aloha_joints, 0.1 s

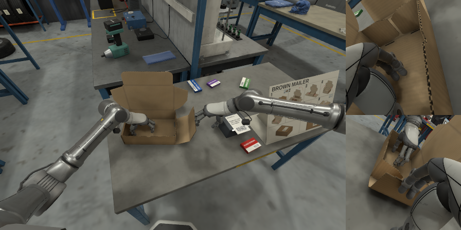R joints 56 58 -73 107 99 -33 -37, 586 -129 108, 4 18 -98, 14 97 18, 59, tips 12 13 134, 26 89 136, 7 88 135, -11 44 71. L joints 20 31 -25 101 58 -72 -33, 584 188 18, 1 -1 -100, -40 92 -1, 74, tips 11 -6 134, 26 -96 135, 7 -97 135, -11 -44 71. Torso joints 801. Base. Head 3 49. Camera 129 3 697, 65 4 -76, 6 -100 0
[0.349, 0.544, -0.436, 1.771, 1.006, -1.251, -0.576, 0.72, 0.011, -0.006, 0.134, 0.026, -0.096, 0.135, 0.007, -0.097, 0.135, -0.011, -0.044, 0.071, 0.984, 1.009, -1.281, 1.864, 1.732, -0.581, -0.653, 0.57, 0.012, 0.013, 0.134, 0.026, 0.089, 0.136, 0.007, 0.088, 0.135, -0.011, 0.044, 0.071, 0.801, 0.000, 0.000, 0.000, 0.059, 0.858]

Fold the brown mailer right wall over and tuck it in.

[0.344, 0.540, -0.433, 1.751, 1.024, -1.234, -0.603, 0.57, 0.012, -0.014, 0.134, 0.026, -0.096, 0.135, 0.007, -0.096, 0.135, -0.011, -0.044, 0.071, 1.042, 0.917, -1.232, 1.768, 1.854, -0.730, -0.791, 0.59, 0.012, 0.013, 0.134, 0.026, 0.094, 0.136, 0.007, 0.088, 0.135, -0.011, 0.044, 0.071, 0.801, 0.000, 0.000, 0.000, 0.058, 0.858]
